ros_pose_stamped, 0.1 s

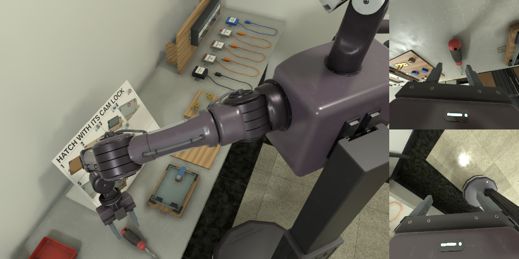R 375 -398 1038, 0 0 -100, -100 0 0, 110. L 159 557 937, -46 -10 -88, 21 -98 0, 58. Base. Camera -349 551 2025, 57 -27 -78, -42 -91 1
right_pose: {position: {x: 0.3749, y: -0.3980, z: 1.0376}, orientation: {x: -0.707, y: 0.707, z: -0.001, w: 0.001}}
right_gripper: {position: 0.1100}
left_pose: {position: {x: 0.1592, y: 0.5570, z: 0.9373}, orientation: {x: 0.964, y: 0.102, z: -0.243, w: 0.025}}
left_gripper: {position: 0.0576}
base: {forward: 0.0000, left: 0.0000, turn_left: 0.000}

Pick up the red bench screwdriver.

right_pose: {position: {x: 0.3746, y: -0.3981, z: 1.0376}, orientation: {x: -0.707, y: 0.707, z: -0.001, w: 0.002}}
left_pose: {position: {x: 0.1593, y: 0.5550, z: 0.9264}, orientation: {x: 0.942, y: 0.214, z: -0.251, w: 0.057}}
base: {forward: -0.0001, left: -0.0001, turn_left: 0.000}
